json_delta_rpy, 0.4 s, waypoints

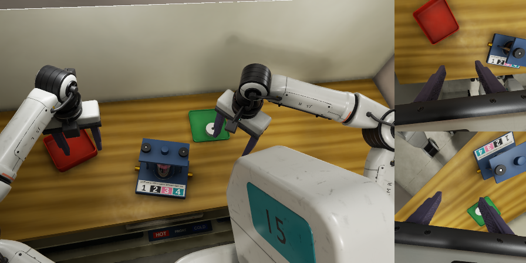R 435 -71 241, 0 -1 -100, 76 64 0, 88. L 485 327 225, -1 0 -100, 5 -100 0, 71. Camera 43 187 990, 50 -19 -85, -19 -98 11

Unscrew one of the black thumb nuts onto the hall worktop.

{"right": {"position": {"x": 6.1, "y": 28.3, "z": -5.6}, "rotation": {"roll": 0.5, "pitch": -0.4, "yaw": -49.4}, "grip": 0.38}, "left": {"position": {"x": 9.6, "y": 13.4, "z": -9.0}, "rotation": {"roll": 0.2, "pitch": -0.5, "yaw": 1.0}, "grip": 0.38}}
